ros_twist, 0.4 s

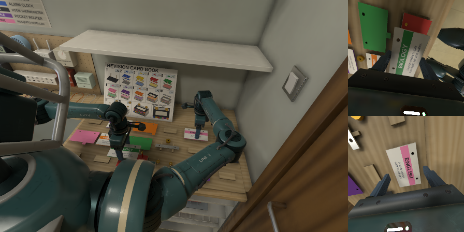R 558 -391 56, 0 0 -100, 100 -3 0, 88. L 353 -68 93, 0 0 -100, -100 2 0, 75. Base. Camera -96 -286 700, 76 3 -65, 9 -99 6

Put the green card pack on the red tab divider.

right_twist: {linear: {x: 0.000, y: 0.000, z: 0.000}, angular: {x: 0.00, y: 0.00, z: 0.00}}
right_gripper: {position: 0.088}
left_twist: {linear: {x: -0.025, y: -0.071, z: -0.007}, angular: {x: 0.00, y: 0.00, z: 0.02}}
left_gripper: {position: 0.069}
cmd_vel: {linear: {x: 0.000, y: 0.000}, angular: {z: 0.000}}
